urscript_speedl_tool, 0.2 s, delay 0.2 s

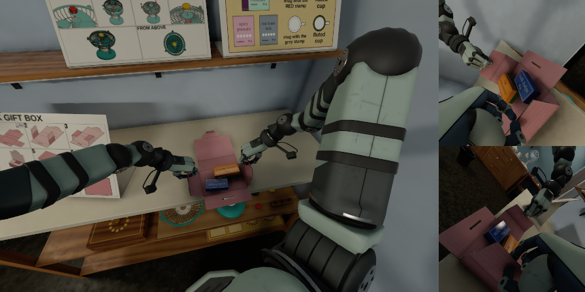R 104 487 376, -9 100 -1, -99 -9 -14, 0, tips 15 32 89, 17 43 90, 5 38 52, -9 36 47. L -111 497 328, 1 99 14, -95 5 -29, 0, tips 14 -31 89, 16 -47 91, 5 -38 53, -8 -36 47. Base. Head -34 46. Camera 1344, 0 72 70, 100 0 0

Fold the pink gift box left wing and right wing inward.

speedl(in_tool([0.000, 0.000, 0.000, 0.00, 0.00, 0.00]), a=5) # right
rq_move(255) # right
set_thumb([0.000, 0.000, 0.000]) # right
set_index([0.000, 0.000, 0.000]) # right
set_middle([0.000, 0.000, 0.000]) # right
set_ring([0.000, 0.000, 0.000]) # right
speedl(in_tool([0.000, 0.010, -0.001, 0.03, -0.01, 0.00]), a=5) # left
rq_move(255) # left
set_thumb([0.001, -0.016, -0.011]) # left
set_index([0.002, -0.003, -0.007]) # left
set_middle([0.000, 0.001, -0.005]) # left
set_ring([0.000, 0.000, 0.000]) # left
set_base([0.000, 0.000, 0.00])
set_head([0.00, 0.00])
